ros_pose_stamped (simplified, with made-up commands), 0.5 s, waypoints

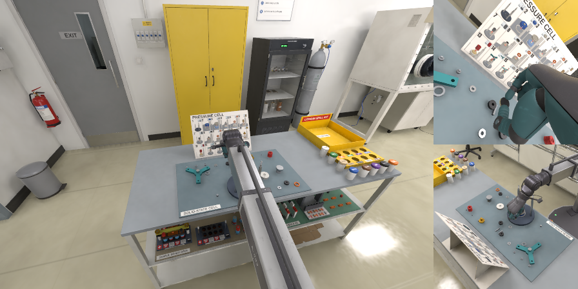R 808 171 157, 7 -8 -99, 97 25 5, 0, tips 18 34 104, 19 61 104, 7 33 74, -8 29 68, -17 31 60. Base. Camera 42 176 757, 82 4 -57, 5 -100 0
pose: {position: {x: 0.8082, y: 0.1707, z: 0.1568}, orientation: {x: 0.614, y: 0.787, z: -0.009, w: 0.052}}
gripper: {position: 0.0000}
thumb: {thumb_x: 0.0180, thumb_y: 0.0338, thumb_z: 0.1043}
index: {index_x: 0.0189, index_y: 0.0607, index_z: 0.1043}
middle: {middle_x: 0.0067, middle_y: 0.0328, middle_z: 0.0744}
ring: {ring_x: -0.0077, ring_y: 0.0294, ring_z: 0.0675}
little: {little_x: -0.0166, little_y: 0.0310, little_z: 0.0596}
base: {forward: 0.0000, left: 0.0000, turn_left: 0.000}

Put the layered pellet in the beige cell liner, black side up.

pose: {position: {x: 0.7191, y: 0.0763, z: 0.2400}, orientation: {x: 0.625, y: 0.779, z: -0.014, w: 0.051}}
thumb: {thumb_x: 0.0184, thumb_y: 0.0363, thumb_z: 0.1020}
index: {index_x: 0.0188, index_y: 0.0567, index_z: 0.1023}
middle: {middle_x: 0.0067, middle_y: 0.0328, middle_z: 0.0750}
ring: {ring_x: -0.0079, ring_y: 0.0296, ring_z: 0.0664}
little: {little_x: -0.0159, little_y: 0.0311, little_z: 0.0601}
base: {forward: 0.0000, left: -0.0001, turn_left: 0.000}
